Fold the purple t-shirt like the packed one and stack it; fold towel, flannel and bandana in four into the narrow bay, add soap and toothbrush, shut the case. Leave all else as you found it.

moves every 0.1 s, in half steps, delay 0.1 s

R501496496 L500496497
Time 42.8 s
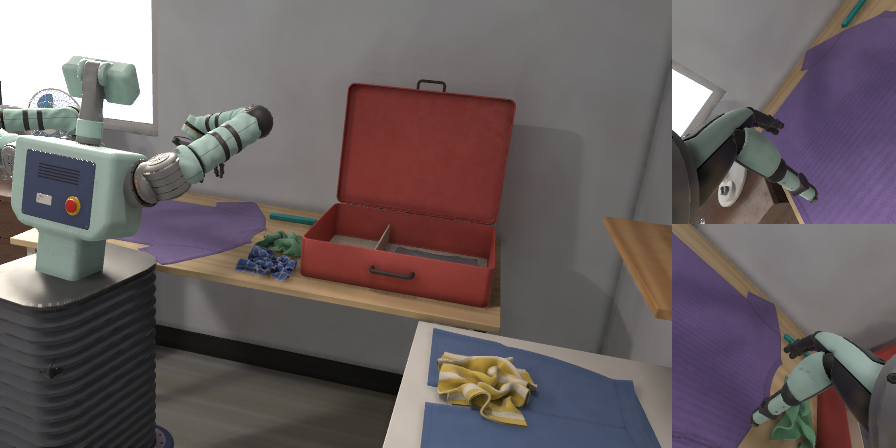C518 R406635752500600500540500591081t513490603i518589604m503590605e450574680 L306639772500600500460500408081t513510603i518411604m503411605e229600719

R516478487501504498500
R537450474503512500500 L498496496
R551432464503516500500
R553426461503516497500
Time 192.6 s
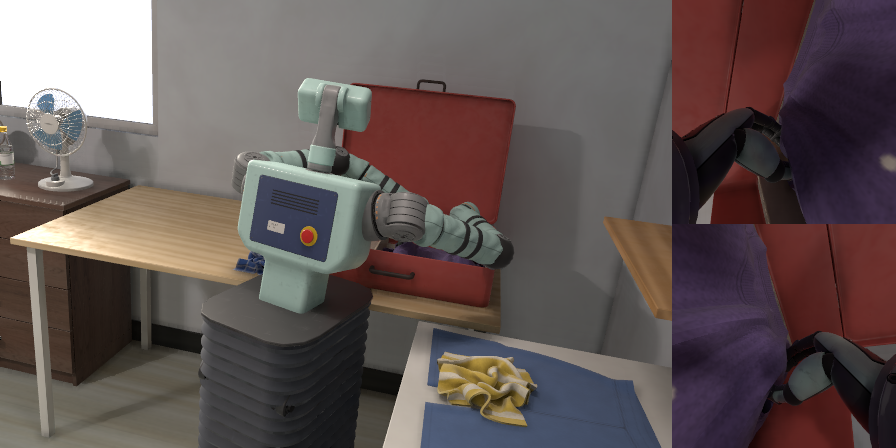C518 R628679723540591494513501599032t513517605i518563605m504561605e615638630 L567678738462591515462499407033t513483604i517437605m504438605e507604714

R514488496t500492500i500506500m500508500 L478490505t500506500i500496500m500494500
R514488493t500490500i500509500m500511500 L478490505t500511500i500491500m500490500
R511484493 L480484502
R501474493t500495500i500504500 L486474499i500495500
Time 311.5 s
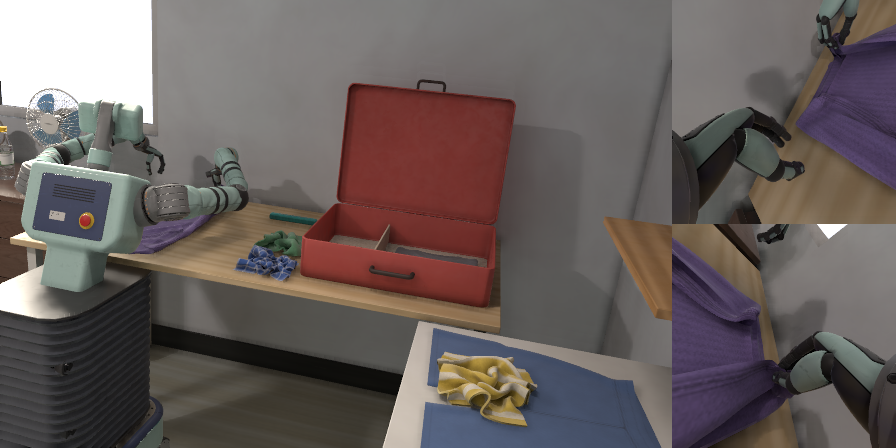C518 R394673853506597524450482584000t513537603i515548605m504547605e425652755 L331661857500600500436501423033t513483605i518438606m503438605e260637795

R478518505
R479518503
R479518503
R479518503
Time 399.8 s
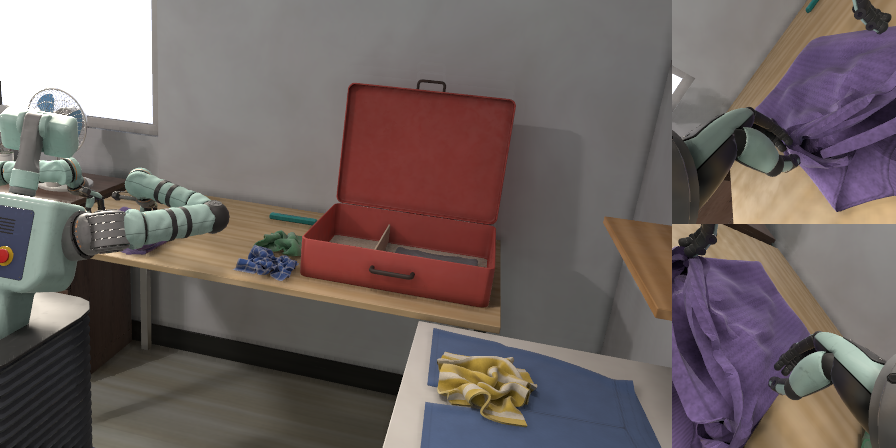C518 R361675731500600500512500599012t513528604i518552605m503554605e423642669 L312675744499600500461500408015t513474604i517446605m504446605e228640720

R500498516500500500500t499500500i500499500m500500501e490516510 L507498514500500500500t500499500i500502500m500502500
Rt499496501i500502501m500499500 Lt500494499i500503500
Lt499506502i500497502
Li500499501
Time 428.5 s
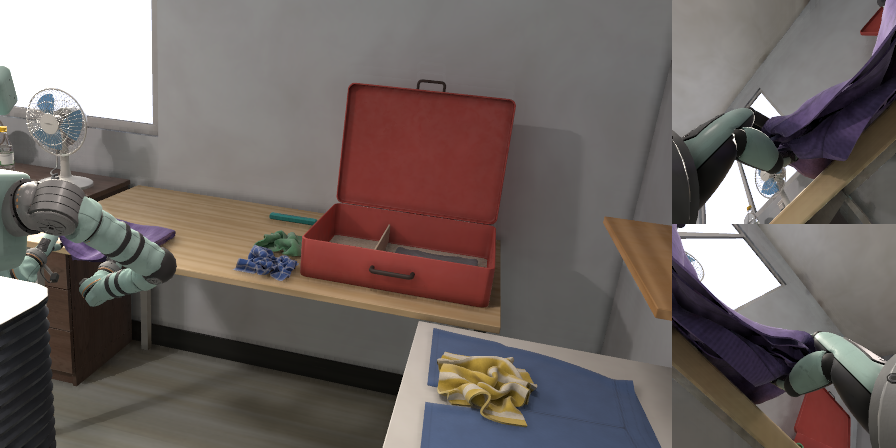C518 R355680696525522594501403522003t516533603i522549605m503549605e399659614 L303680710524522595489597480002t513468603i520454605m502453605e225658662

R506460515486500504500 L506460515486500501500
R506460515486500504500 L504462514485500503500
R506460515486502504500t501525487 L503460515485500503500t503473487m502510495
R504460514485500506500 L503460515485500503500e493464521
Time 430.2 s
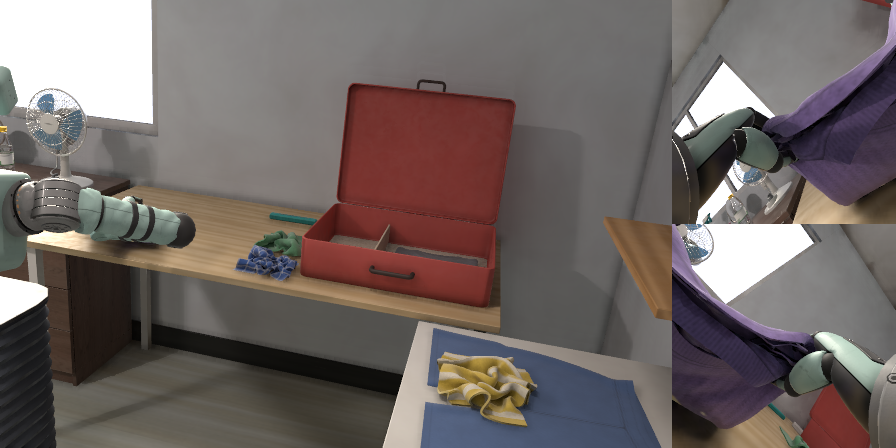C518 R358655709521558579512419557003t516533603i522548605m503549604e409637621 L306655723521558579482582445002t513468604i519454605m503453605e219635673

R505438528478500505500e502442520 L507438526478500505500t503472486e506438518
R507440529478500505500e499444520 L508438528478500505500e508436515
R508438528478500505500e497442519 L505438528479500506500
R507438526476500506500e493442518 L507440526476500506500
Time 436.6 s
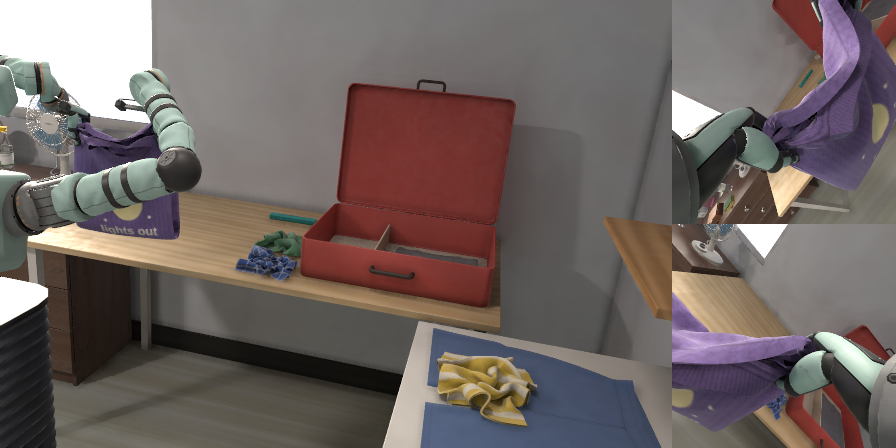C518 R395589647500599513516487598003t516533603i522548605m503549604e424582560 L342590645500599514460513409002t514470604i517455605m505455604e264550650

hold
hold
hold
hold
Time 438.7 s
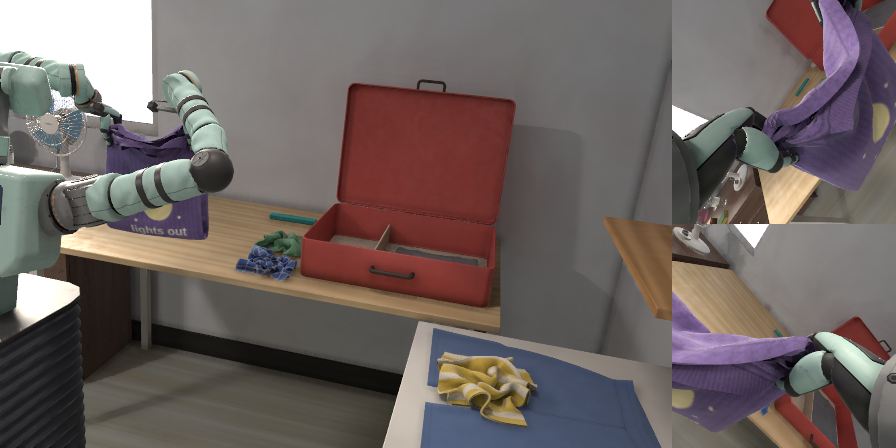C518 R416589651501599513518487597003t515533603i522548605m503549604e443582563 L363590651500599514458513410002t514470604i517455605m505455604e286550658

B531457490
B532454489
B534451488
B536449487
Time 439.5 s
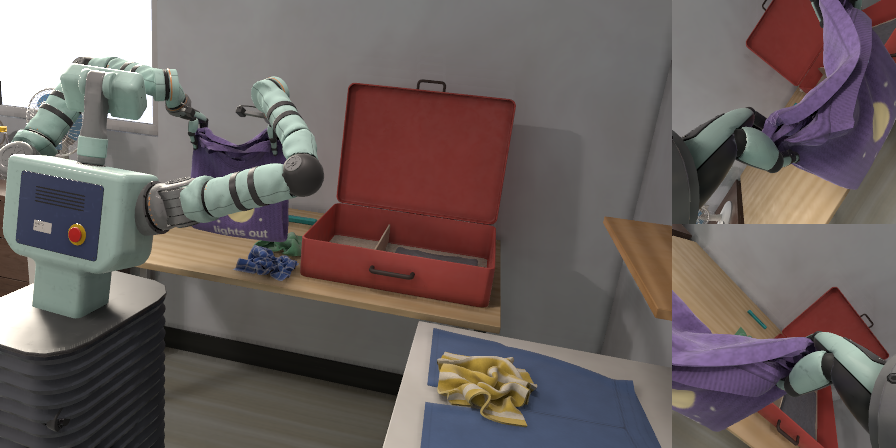C518 R471589658501599513526487596003t515533603i522548605m503549604e491582569 L418590662501599514451513414002t514470604i517455605m505455604e341550675

B542441486
B542441485
B541441485
B541441486
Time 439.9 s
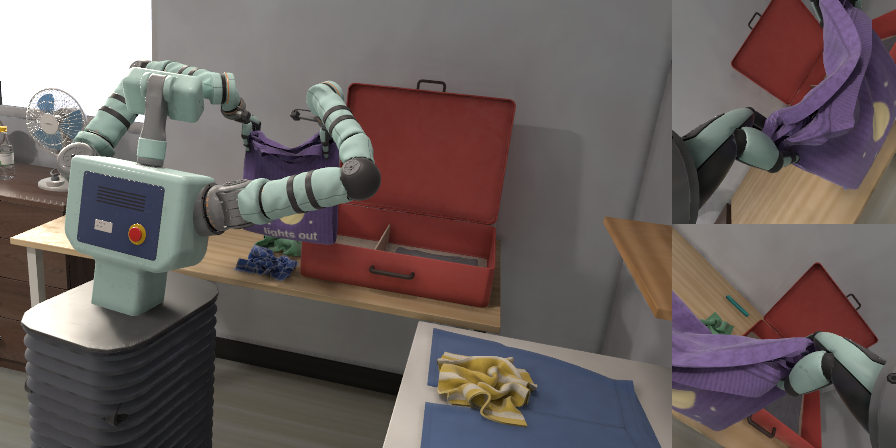C518 R506589661502599513530487595003t515533603i522548605m503549604e521582571 L452590668502599514447513416002t514470604i517455605m505455604e376550683

B541441486
B541442485
B540444486
B538446487
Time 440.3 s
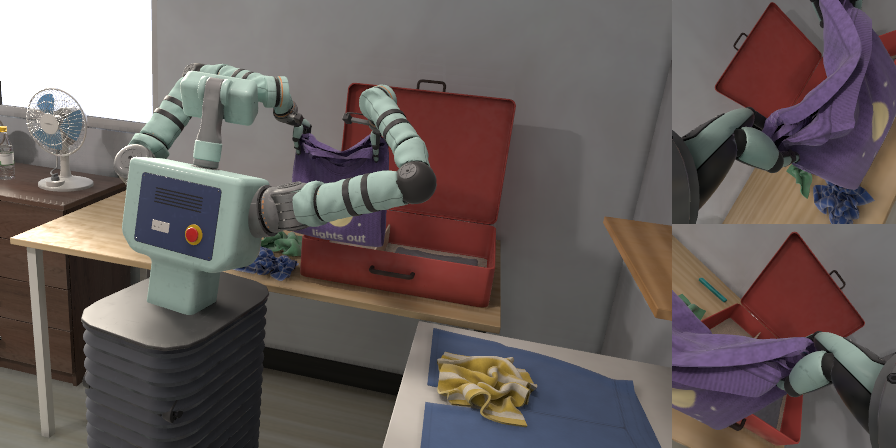C518 R539589662503599513534487593003t515533603i522548605m503549604e551582572 L486590671502599514443513419002t514470604i517455605m505455604e411550690

B537447487
B536449487
B534452488
B531456489
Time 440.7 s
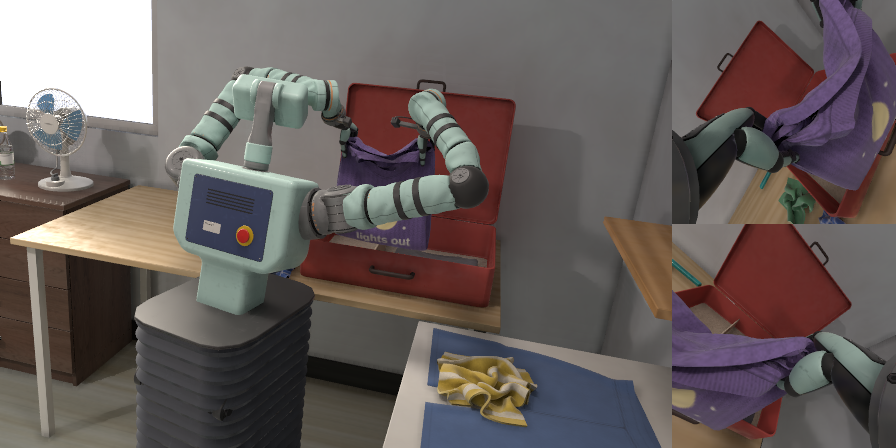C518 R570589662503599513538487592003t515533603i522548605m503549604e578582571 L518590673503599514440513421002t514470604i517455605m505455604e443550695

B529459490
B527461491
B525465491
B522469492
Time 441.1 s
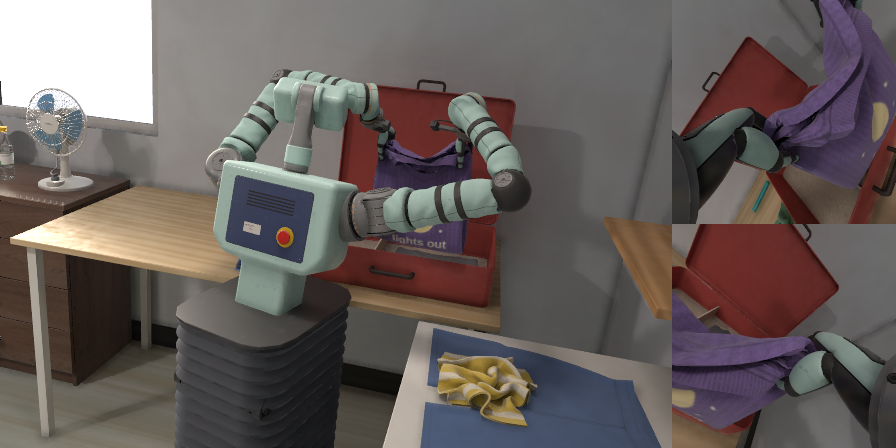C518 R594589661503599513541487590003t515533603i522548605m503549604e599582570 L542590673503599514438513423002t514470604i517455605m505455604e469550698

B519474493
B516478495
B513482496
B510486497
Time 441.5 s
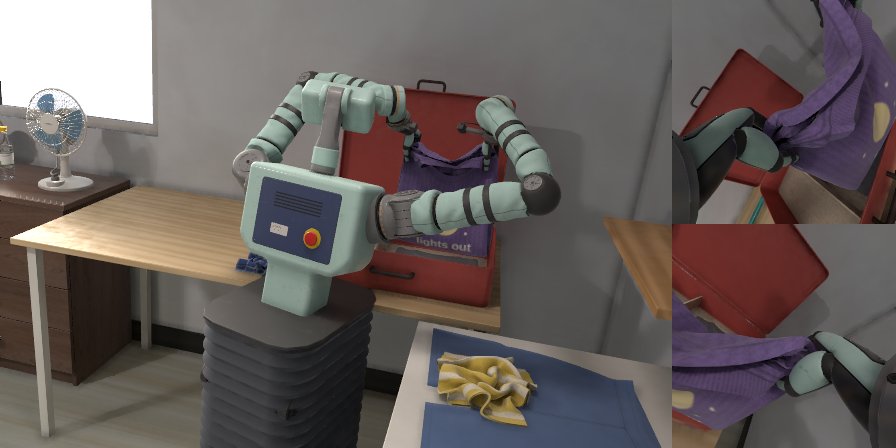C518 R611589660504599513543487590003t515533603i522548605m503549604e613582569 L559590673504599514436513424002t514470604i517455605m505455604e485549700

B507491497
B503496499
L493496499
hold
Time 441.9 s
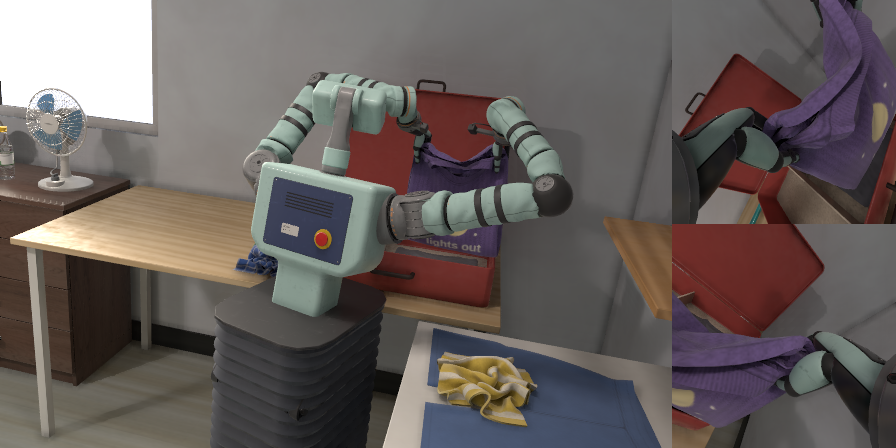C518 R617589659504599513543487589003t515533603i522548605m503549604e618582568 L565590673504599514436513425002t514470604i517455605m505455604e491549700

hold
hold
hold
hold
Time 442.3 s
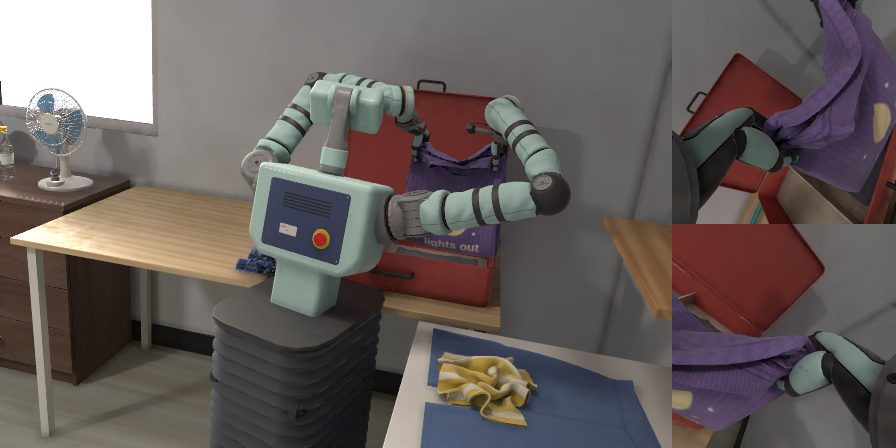C518 R616589659504599513543487589003t515533603i522548605m503549604e618582568 L564590673504599514436513425002t514470604i517455605m505455604e491550700

hold
hold
hold
hold
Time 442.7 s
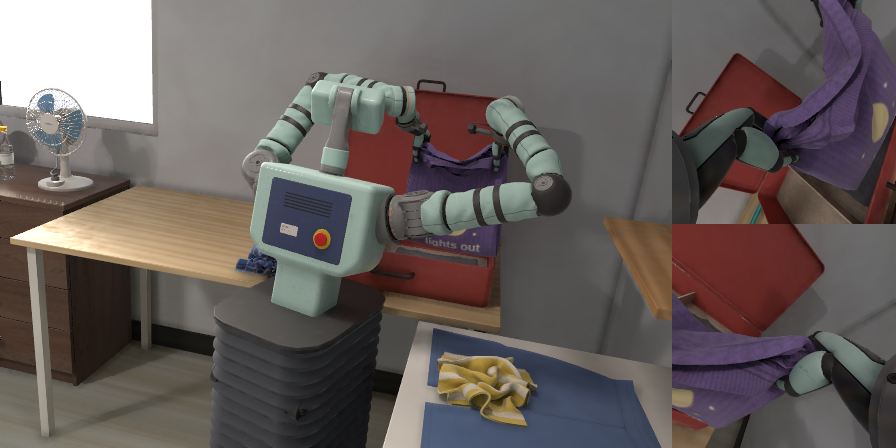C518 R616589659504599513543487589003t515533603i522548605m503549604e618582568 L564590673504599514436513425002t514470604i517455605m505455604e491550700

hold
hold
hold
hold
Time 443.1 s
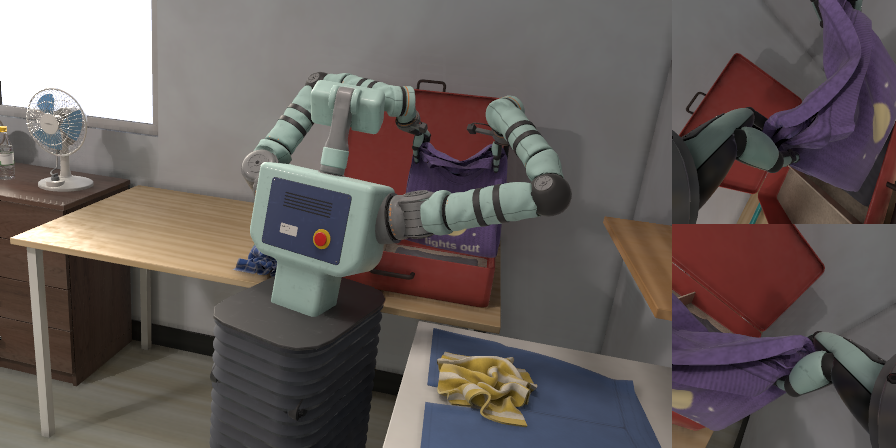C518 R616589659504599513543487589003t515533603i522548605m503549604e618582568 L564590673504599514436513425002t514470604i517455605m505455604e491550700

hold
hold
R491498508498492499500 L489498507498494499500
R484500516497484500500 L482500516497490500500
R481502520496482499500 L478502521497488500500
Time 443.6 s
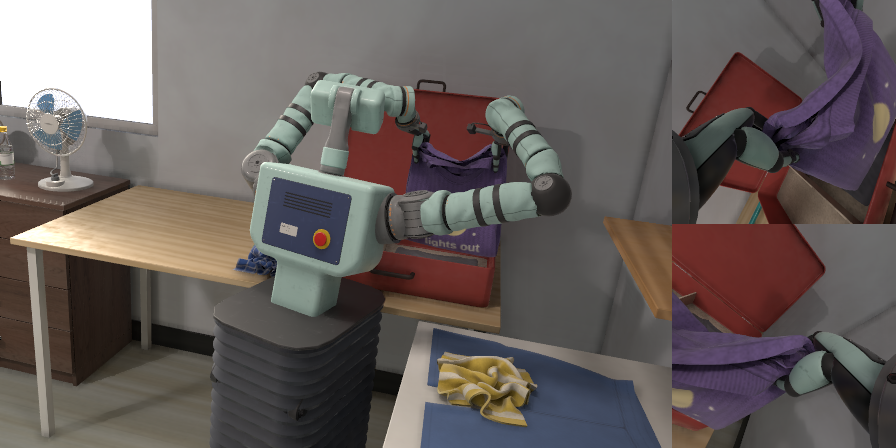C518 R615589660504599513541487590003t515533603i522548605m503549604e619582569 L563590674504599513437513423002t514470604i517455605m505455604e491549700

R481502520496482499500 L478502521496488499500
R481500520497482500500 L478500521496488499500
R482500519498482499500 L478500521497488500500
R482502519497482497500 L478500518496488502500
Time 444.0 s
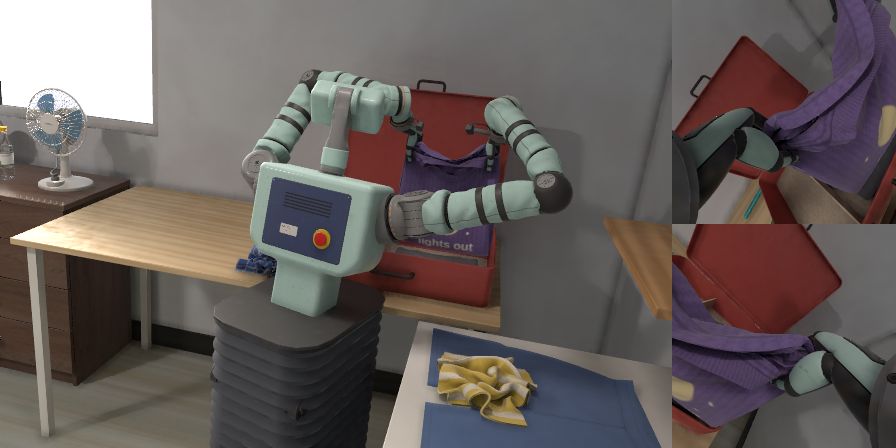C518 R612590665502599510528490595003t515533603i522548605m503549604e621582574 L559591679503599511444511418002t514470604i517455605m505455604e486548702

R482504519496484499500 L480502517496488499500
R488516511497490500500 L487516510497494500500
R493530502 L493530502
R497536497 L497536497499500502500e514518514
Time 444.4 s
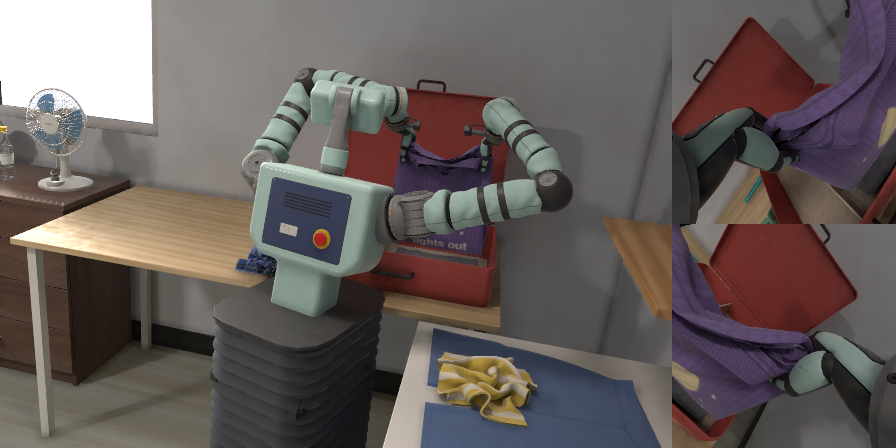C518 R609593668502600508517492598003t515533603i522548605m503549604e623582578 L556593682502600508450508414002t514470604i517455605m505455604e483548704

R498536496497500500500 L497536497e516520516
R497536497 L497536497497500500500e514518514
R496536499 L496538499e513518513
R496536499499500502500 L496538499e514518511
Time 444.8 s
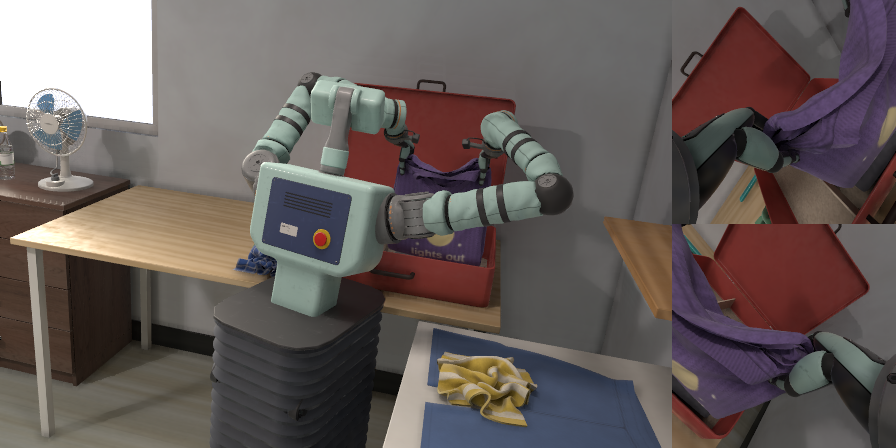C518 R609602668502600507517493598003t515533603i522548605m503549604e622583574 L556602682502600507450507413002t514470604i517455605m505455604e486551706

R496536499 L496536499497500500500e514518511
R497536497497500500500 L497536497e514518511
R497532497 L497534497e515518510
R497518497 L497520500
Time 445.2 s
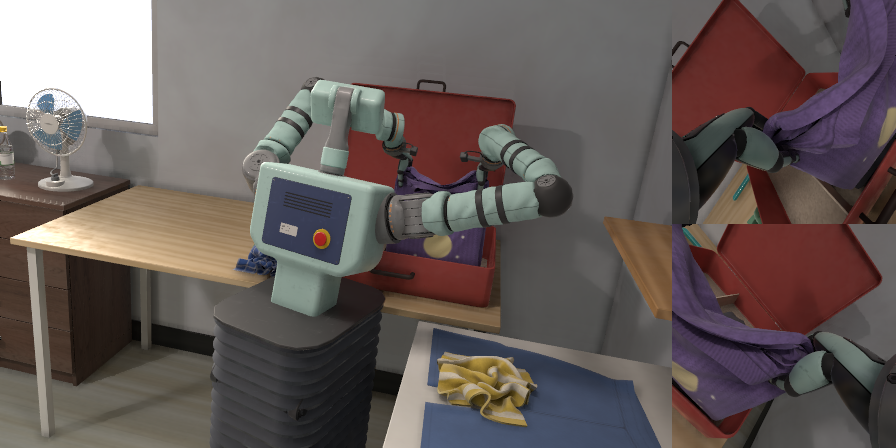C518 R609611668502600506517494598003t515533603i522548605m503549604e621584572 L556611682502600505450505413002t514470604i517455605m505455604e489555708

R497502500 L497504500
R496498499
hold
hold
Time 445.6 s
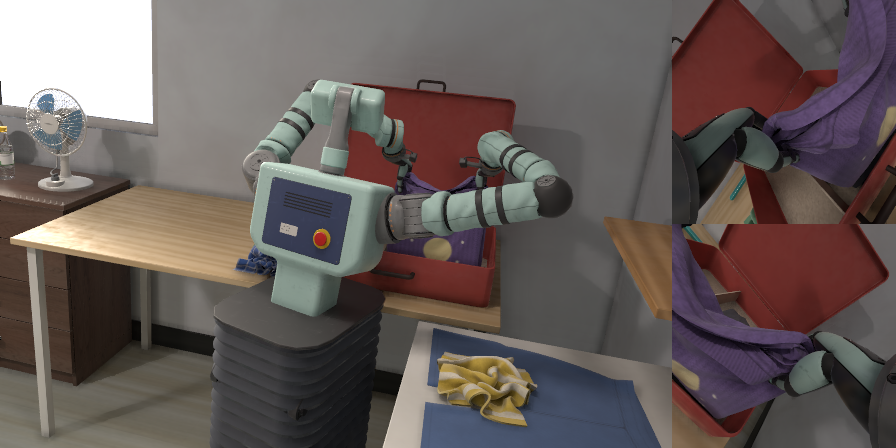C518 R609614668501600505517494598003t515532603i522548605m503549604e621584571 L556614682501600505450505413002t514470604i517455605m505455604e490556709

hold
R499496502 L497496500
L497498503
hold
R497496500
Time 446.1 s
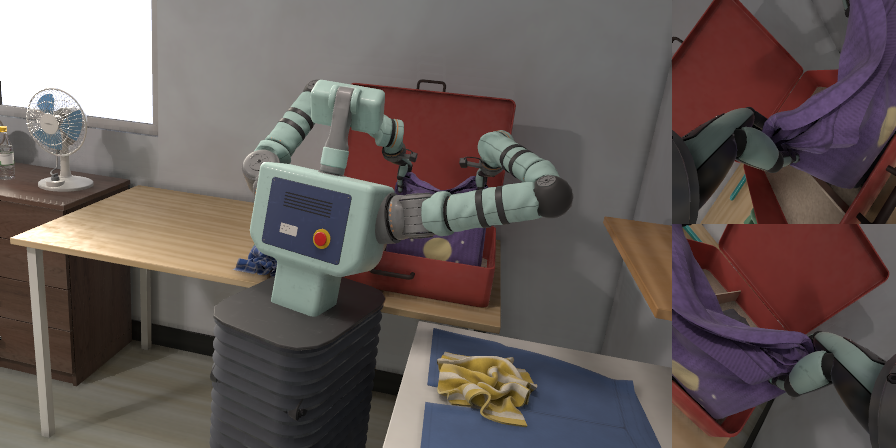C518 R609614668501600505517495598003t515532603i522548605m503549604e621584572 L556614682501600505450505413002t514470604i517455605m505455604e490556709

L497496497
hold
hold
hold
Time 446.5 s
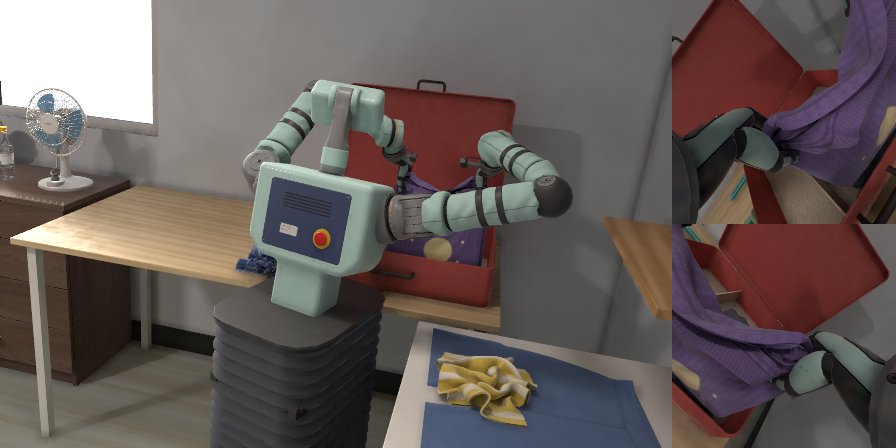C518 R609614668501600505517495598003t515532603i522548605m503549604e621584572 L556614682501600505450505413002t514470604i517455605m505455604e490556709

hold
hold
hold
hold
hold
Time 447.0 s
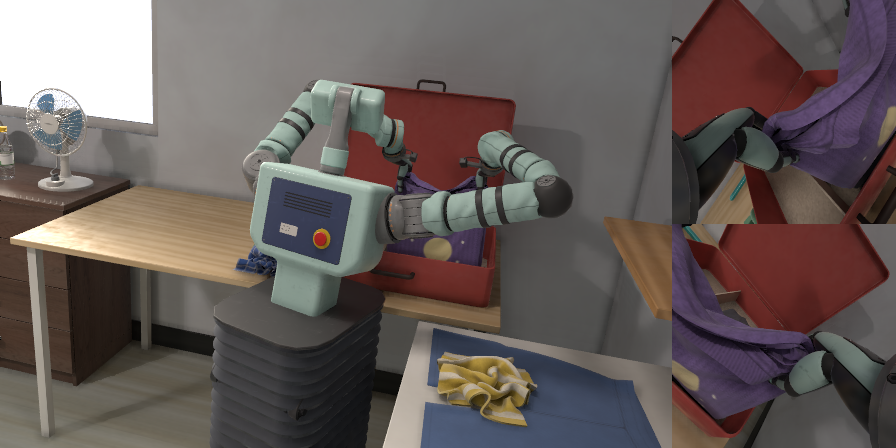C518 R609614668501600505517495598003t515532603i522548605m503549604e621584572 L556614682501600505450505413002t514470604i517455605m505455604e490556709

hold
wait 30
R497506500497500500500 L497504500497500500500
R497514503 L499512502
R499516504497498500500 L499516504497500500500
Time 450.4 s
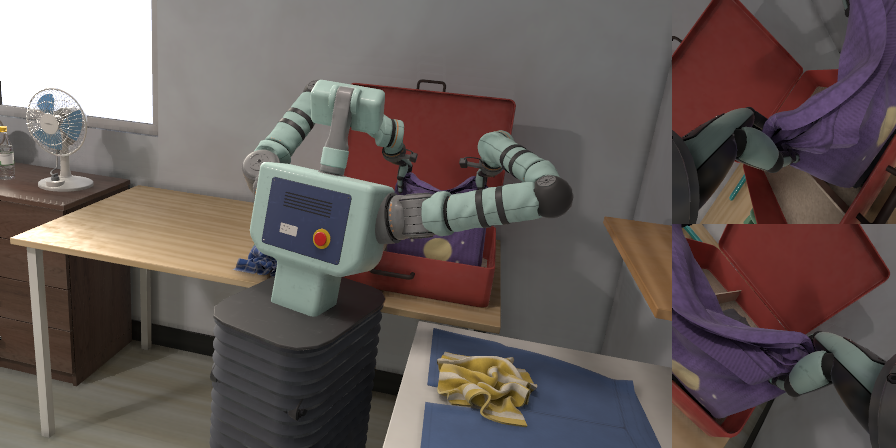C518 R609615668501600505517495598003t515532603i522548605m503549604e621584572 L556615682501600505450505413002t514470604i517455605m505455604e490556710

R501518506497498500500 L499518504497498500500
R501522514497500500500 L501522514496498502500
R504524527494500501500 L504526527496500502500
R504526532493500502500 L504528532494498501500
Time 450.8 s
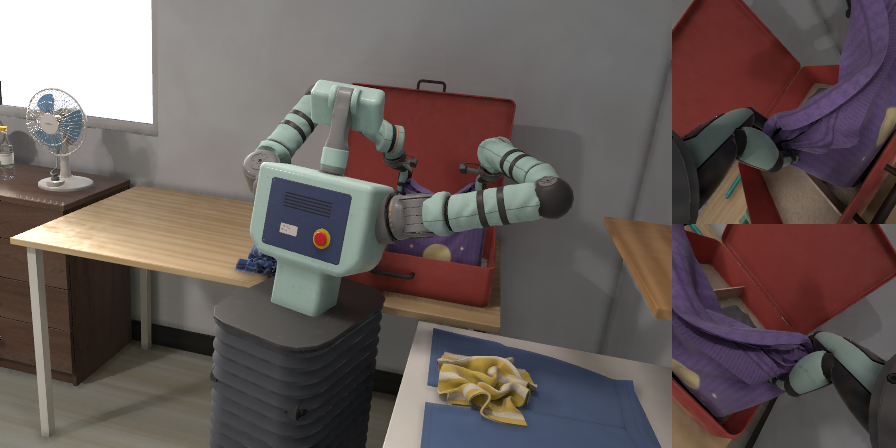C518 R610620670501600502516497599003t515532603i522548605m503549604e623585575 L557619684500600502451502413002t514470604i517455605m505455604e491560712

R504528532494502501500 L506528534494498501500
R506528531494502501500 L504528532494498501500e500542531
R506526531494500501500 L504526529494498501500
R506526531494500501500 L504528529494500501500
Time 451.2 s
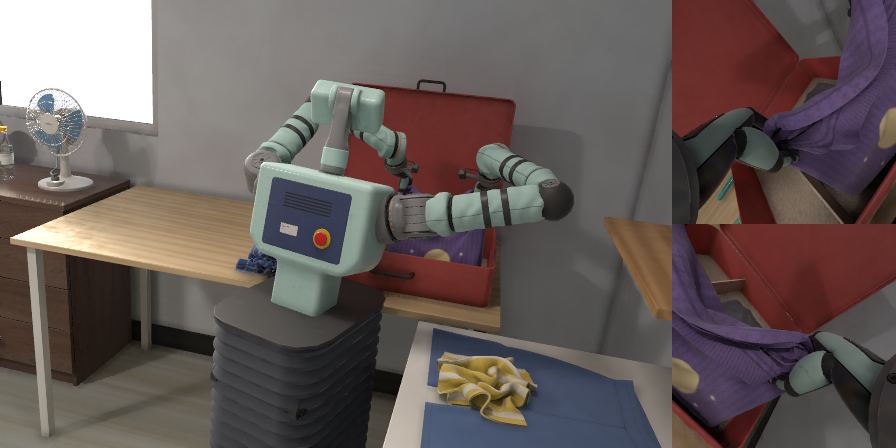C518 R612627677499600497517503598003t515532603i522548605m503549604e627589584 L558626691499600498452498412002t514470605i517455605m505455604e491567718

R506528531494500501500 L506528531494500501500
R504528532496500502500 L506528534494498501500
R504528532496500502500 L504528532494498501500
R504528529494500501500 L506528531494498501500
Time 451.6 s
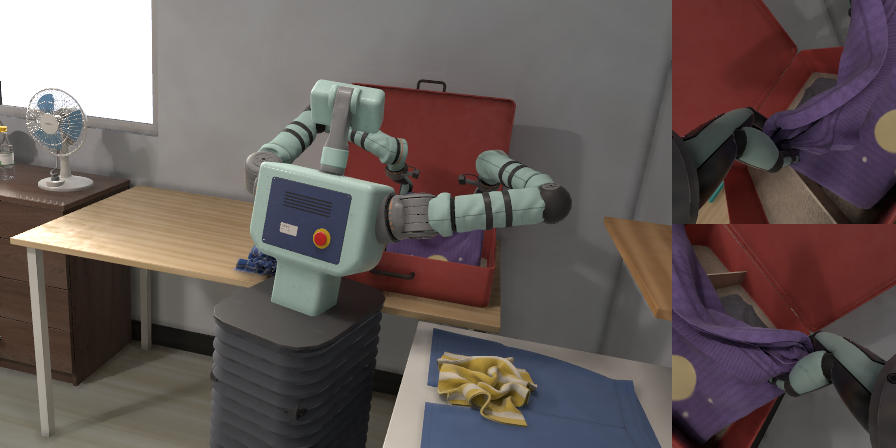C518 R614634684498600493517507598003t515532604i522548605m503549604e630593593 L560633698498600493453493412002t514470605i517455605m505455604e490575724

R504526529496500499500 L506528531494498501500
R506526531496502499500 L506528531496498502500
R504528532494502501500 L504528532495498503500i499518491
R504526532494500501500 L504528529493500502500
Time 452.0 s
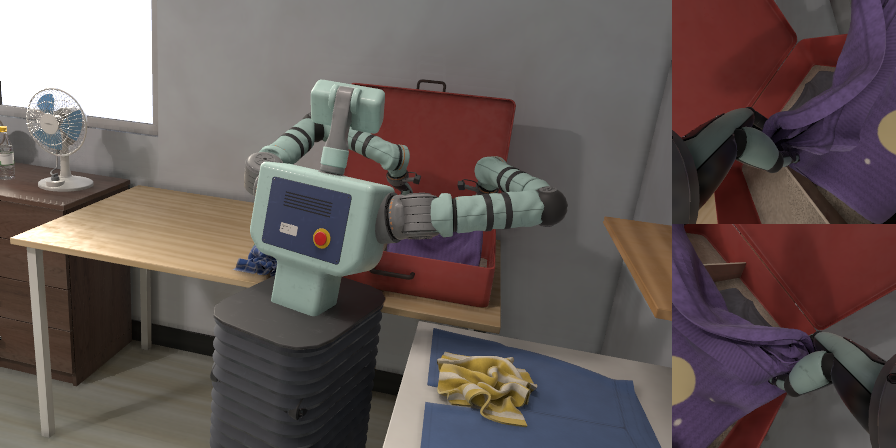C518 R615641691497599489518512598003t515532604i522548605m503549604e631598602 L562640705497599489454489412002t514470605i517455605m505455604e489582727

R506526531494500501500 L506528531494500501500
R506528531494500501500 L504528532496498499500e496544515
R506528531496500502500e498516537 L506528531494498501500
R506526531496500502500 L506526531494498501500
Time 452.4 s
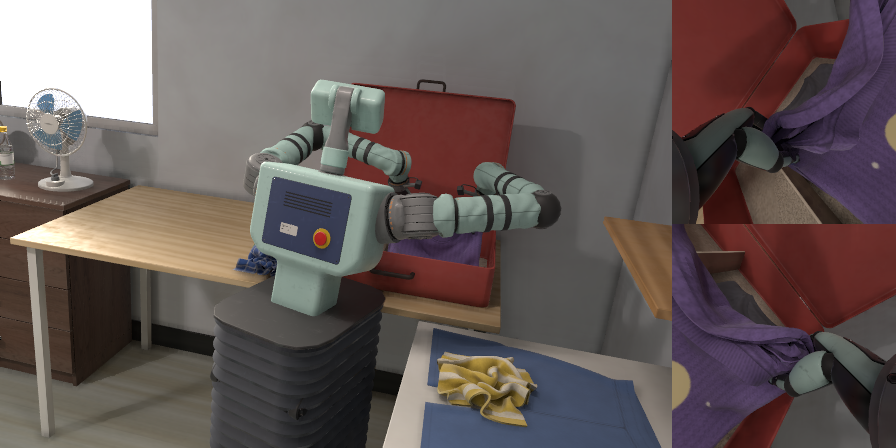C518 R617648699496599484518517597003t515532604i522548605m503549604e631602611 L564647712496599484455484412002t514470605i517455605m505455604e488590731

R504522529496502499500 L504524529
R504524527496502499500 L504524527497500500500
R505522528497500500500 L504524527494500501500
R505524528496500502500i495483492 L505524528494498501500
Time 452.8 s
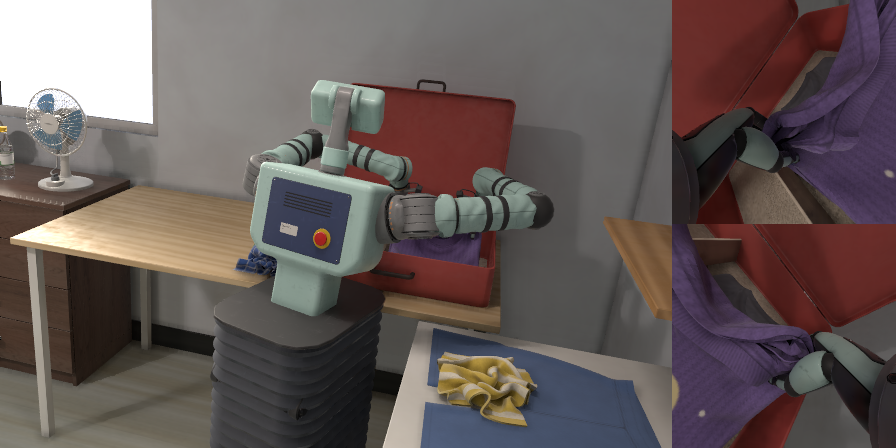C518 R619654705495598480518521596003t515532604i522548605m503549604e630605618 L566654719495598481456480412002t514470605i517455605m505455604e487597732

R505524528494500501500 L505524528496498502500
R505524528496500499500i496482492 L504524529496500502500
R504524529497502500500 L504524529496500499500
R503522528497502500500 L504524529496498499500
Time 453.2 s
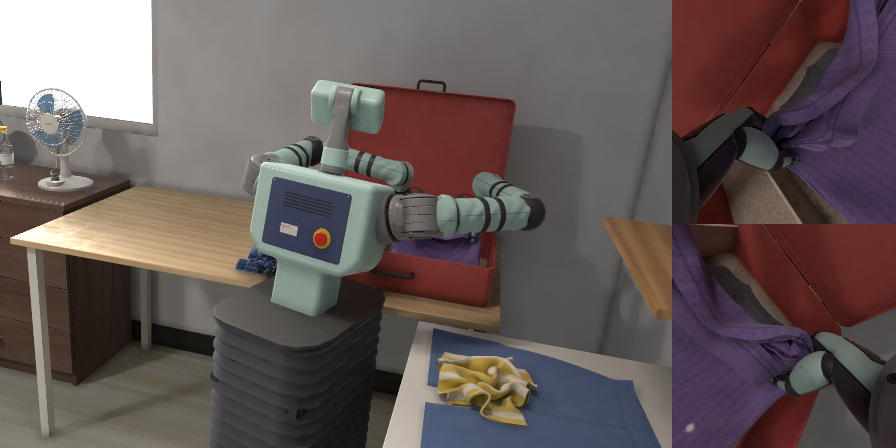C518 R621660712494597476518525595003t514533603i517549605m503548604e628609626 L567660725493597476457476413002t514470605i517455605m505455604e487603733

R504522527496500499500 L504524527496498502500
R505524528496500499500 L504524527496500502500
R505524528496500502500 L505524528497500500500
R505524528496500502500 L505522528497498500500
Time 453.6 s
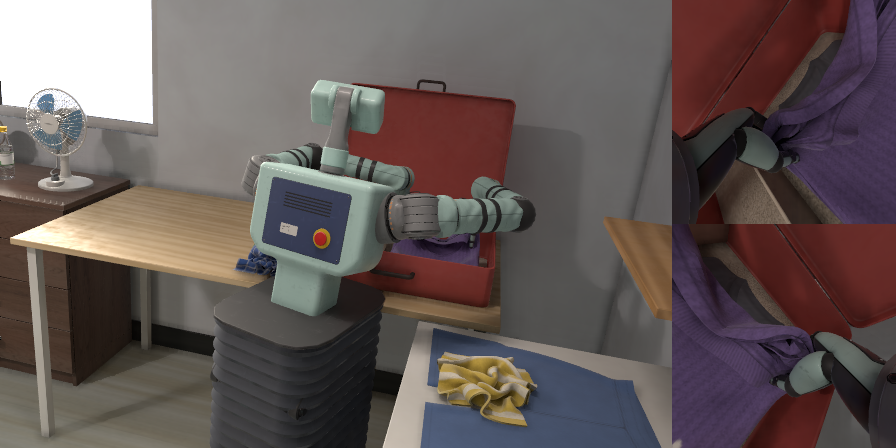C518 R622666718493596473518528594003t514533603i518548605m503548604e625613634 L569666732492596473458472414002t514470605i517455605m505455604e488608733

R504524527496500499500 L505524528494498501500
R504522527496502499500 L505524528
R505522528496502499500 L504524529497498500500
R505524528497500500500 L505524528496498502500
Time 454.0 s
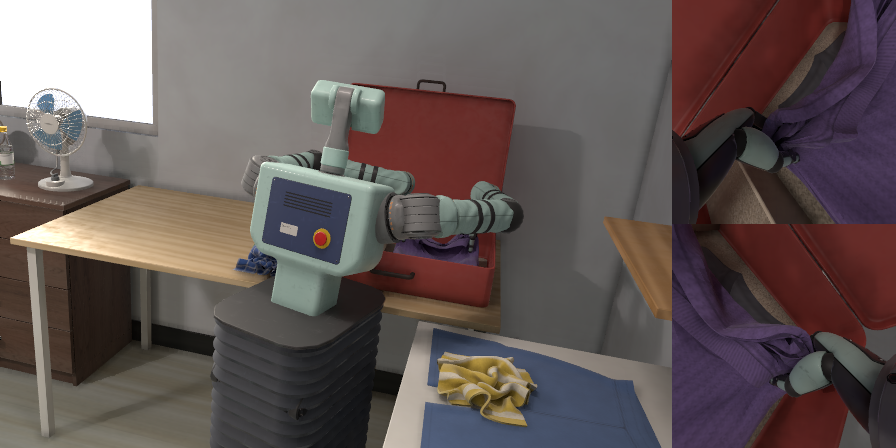C518 R624672725492595469518532593003t514533603i518548605m503548604e620617643 L571672738492595469459469414002t514470605i517455605m505455604e489613732

R504522527497500500500 L504522527496500502500
R501512514 L501512514
L497502503
hold
